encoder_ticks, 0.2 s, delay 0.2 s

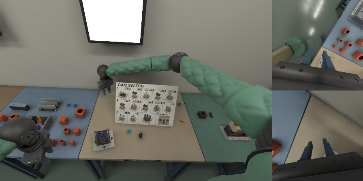R joints 78 35 -97 73 -96 74 -138, 929 -251 968, -1 0 -100, -6 -100 0, 35. L joints 98 53 -112 121 -95 74 -51, 648 222 1101, 0 0 -100, 87 -50 0, 33. Torso joints 875. Base. Camera 274 112 1681, 49 -54 -69, -70 -71 5
2936,2450,949,2879,961,2890,483,35,3159,2649,772,3429,968,2887,1463,33,875,0,0,2048

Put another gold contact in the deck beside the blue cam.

2930,2560,946,2964,948,2878,436,38,3159,2650,772,3430,968,2887,1464,33,875,0,0,2048
